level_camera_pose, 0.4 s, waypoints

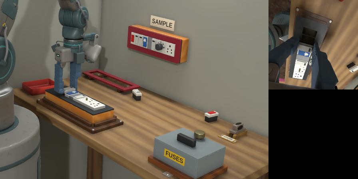R -179 515 1451, 0 100 0, 72 0 69, 44. Camera 581, 2 33 94, 100 -7 0
R455629613500600500572500569044

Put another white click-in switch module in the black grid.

R455629612500600499572500569059
